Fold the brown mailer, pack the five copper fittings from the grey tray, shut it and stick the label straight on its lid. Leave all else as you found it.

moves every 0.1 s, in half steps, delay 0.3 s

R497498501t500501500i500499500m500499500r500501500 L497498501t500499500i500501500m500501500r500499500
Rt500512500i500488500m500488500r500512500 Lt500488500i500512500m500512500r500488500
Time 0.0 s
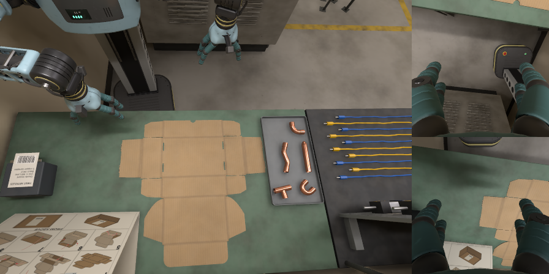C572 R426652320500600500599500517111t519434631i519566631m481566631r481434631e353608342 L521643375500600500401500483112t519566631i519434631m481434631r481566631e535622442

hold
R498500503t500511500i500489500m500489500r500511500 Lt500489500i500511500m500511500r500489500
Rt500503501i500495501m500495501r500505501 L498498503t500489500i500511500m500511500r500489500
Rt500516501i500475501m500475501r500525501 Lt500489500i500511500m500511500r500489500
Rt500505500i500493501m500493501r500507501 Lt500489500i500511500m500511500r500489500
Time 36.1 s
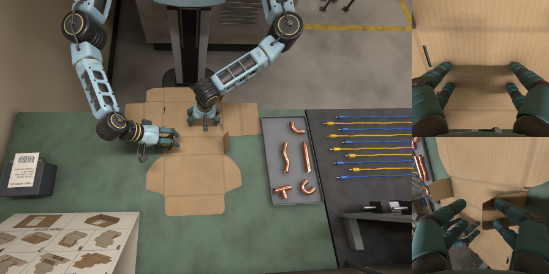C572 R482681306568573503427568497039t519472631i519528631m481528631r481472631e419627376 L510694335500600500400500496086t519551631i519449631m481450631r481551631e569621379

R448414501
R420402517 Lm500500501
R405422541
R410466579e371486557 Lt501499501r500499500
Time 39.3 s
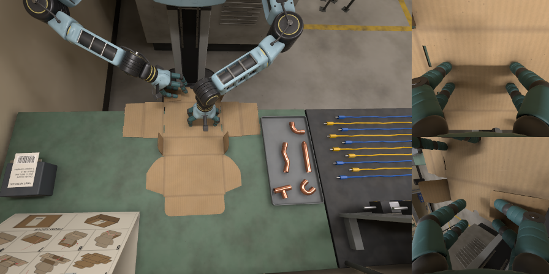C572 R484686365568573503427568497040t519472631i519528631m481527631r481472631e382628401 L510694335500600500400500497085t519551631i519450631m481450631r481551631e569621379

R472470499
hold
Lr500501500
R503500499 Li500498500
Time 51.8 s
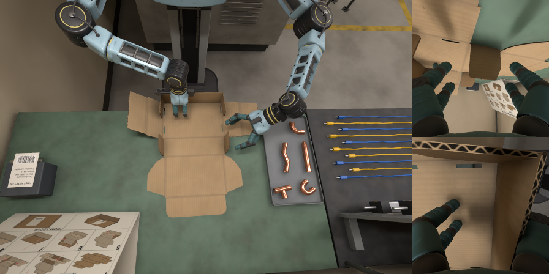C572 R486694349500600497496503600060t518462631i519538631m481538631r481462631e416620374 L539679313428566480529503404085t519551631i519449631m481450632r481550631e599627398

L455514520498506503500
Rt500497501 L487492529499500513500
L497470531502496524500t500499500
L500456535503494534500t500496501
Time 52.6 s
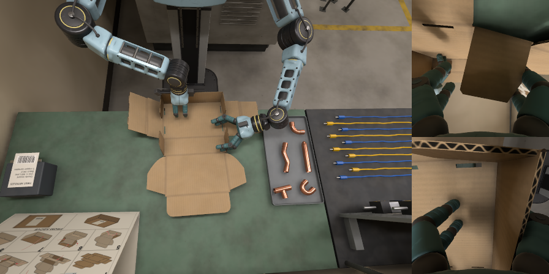C572 R487694349501600497495503600059t519462631i519537630m481538630r481463631e416619374 L524680315412545486517503402090t519555630i519449631m481450632r481550631e588637394

L496476568505506531500t500491501
Rt500496500r500496500 L494488576502510524500
L493502577499514521500t500492501
L490516574494514513500
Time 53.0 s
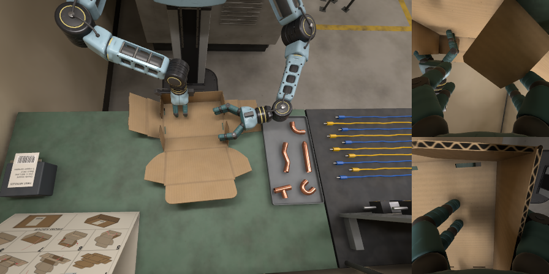C572 R487694349501600497495503600060t519462631i519538631m481538631r481463631e416619374 L524673324404525486517509402087t518553631i519449631m481450632r481550631e594641402

L493524561491512506500t501495501
L495522539t501497500
Ri500499500m500499500 L497514517499506502500t502499500
Lt501501500
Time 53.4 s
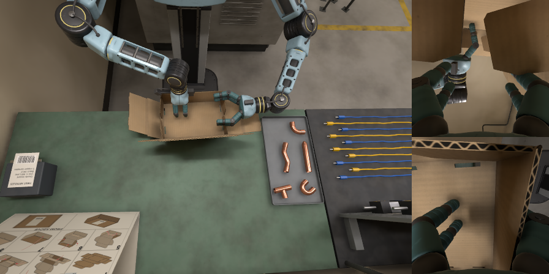C572 R487694350501600497495503600061t519462631i519539631m481538631r481462631e416620374 L523672337401515492509506401081t518547632i519449631m481450632r481550631e599644411

Rt500498501 Lt501502500
L498504499t501503500
Lt501503499
Rt500506501r500504501 Lt500497499i500505500m500504499r500495500
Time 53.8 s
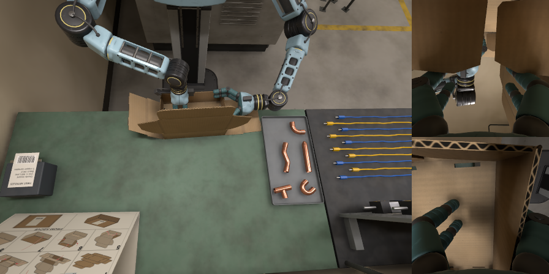C572 R487694350501600497495503600060t519461631i519538631m481538631r481462631e416620374 L523674341401515495506504400080t519546632i519449631m481450632r481550631e600645413

Rt500501500i500499500m500498500r500501500 L496508495499500502500
Rt500506499i500491499m500490499r500509499 L493512496497500501500t500497500
L491514495495500501500t500496500i500505500m500505500r500495500
R497514501504500500500m500492499 L493514496495500501500t500501500i500502500m500502500r500498500
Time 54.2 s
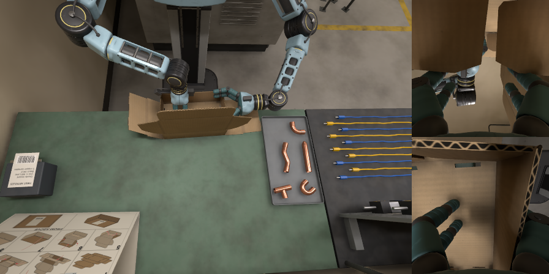C572 R487694349500600497495503600059t519463631i519538631m481538631r481463631e416620374 L523673341401515495506504400079t519547631i519451631m481451631r481549631e600645413

R497492505496494500500i500494499r500508499 L495512497497500501500t500501500r500499500
R495462509486490501500t500505500i500493499m500491499r500509499 Li500501500
R494416513479492499500t500509499i500488498m500487498r500512498 Lt501502500
R492380516479498496500t500509499i500487498m500486498r500512499 Lt501502500
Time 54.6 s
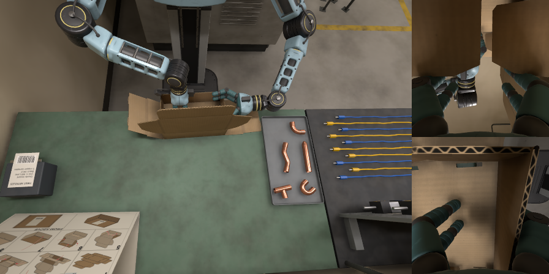C572 R487694349501600496495504600053t519464630i519533631m481535631r481465630e416620374 L522674340401514494506499400072t518543631i519455631m481455631r481544631e599646413

R484372514484508492500t500510499i500486497m500486497r500512498
R485412505493510493500t500499501i500503501m500503501r500495502 L502510501t501502500i500501500
Rt500496502i500507502m500507502 Lt501502500i500501500
Rm500509502
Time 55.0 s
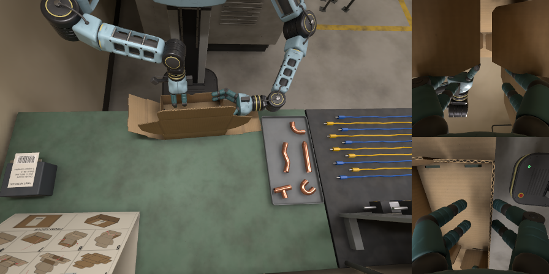C572 R486679351503599484491517598033t519474629i519523630m481524630r481478629e411613375 L521674340401515494506499400073t518544631i519455631m481455631r481544631e599646413

Rm500504501
R500500500500500500500 Lt501501500
hold
hold
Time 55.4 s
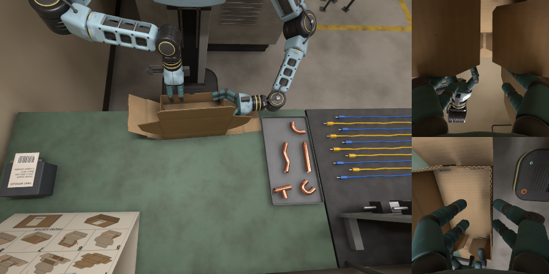C572 R484671352504598482496519598039t519472631i519527631m481527631r481473631e407609376 L521674340401515494506499400073t518545631i519456631m481455631r481544631e599646413

L500500500500500500500
hold
hold
hold
Lt500499500
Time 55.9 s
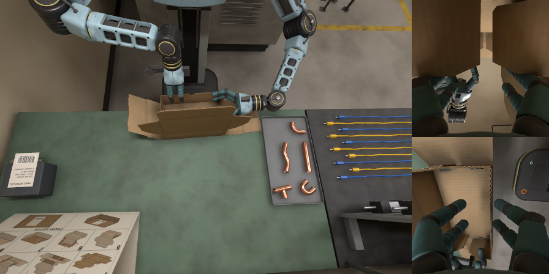C572 R484671352505598481496519598040t519472631i519528631m481528631r481472631e407609376 L521674340401515494506499400073t519545631i519456631m481455631r481544631e600645413

hold
hold
hold
Lt500499500
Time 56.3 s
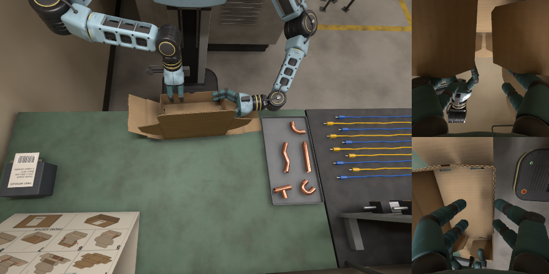C572 R484671351504598481496519598040t519472631i519528631m481528631r481472631e407609376 L522674340401516493506499400074t519546631i519456631m481455631r481544631e600645413

hold
Lt500498500
hold
R493484503499504497500 L499508502501502503500
R484462507499508495500 L496516502
R460440504495526481500 L496516502500502504500
R436430498490546466500 L497516501
R413426489484560453500
R402428485481564446500 Lt501501500
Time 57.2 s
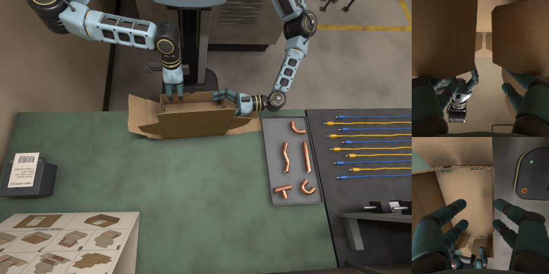C572 R483668352505598481498519598040t519472631i519528631m481528631r481472631e405608377 L522674340401515494506499400072t518544631i519456631m481455631r481544631e600646413

R399444481473538448500 L499514502501500503500i500499500
R400464476459504456500 Lt501502500
R414488476449470472500
R433508476447446487500 Lt501502500
